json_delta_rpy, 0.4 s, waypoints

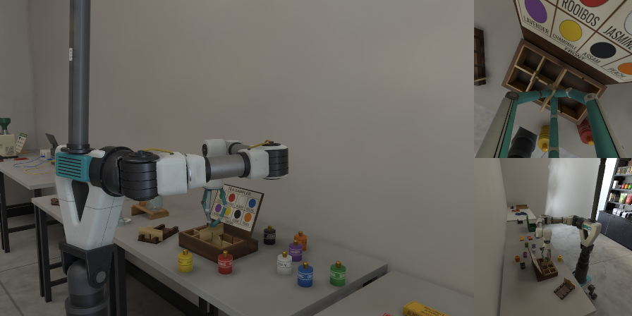R 527 -52 109, 1 4 -100, -21 -98 -4, 1, tips 0 -8 200, 4 5 199, -4 5 199. Base. Camera -657 -987 610, 81 56 -16, 57 -82 1

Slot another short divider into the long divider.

{"arm": {"position": {"x": 1.4, "y": 0.6, "z": -2.0}, "rotation": {"roll": 0.0, "pitch": 0.5, "yaw": 0.6}, "grip": 0.03, "thumb": {"thumb_x": 0.0, "thumb_y": 14.0, "thumb_z": -5.1}, "index": {"index_x": -13.1, "index_y": -10.5, "index_z": -6.5}, "middle": {"middle_x": 13.6, "middle_y": -10.4, "middle_z": -6.9}}, "base": {"forward": 0.0, "left": -0.1, "turn_left": 0.0}}
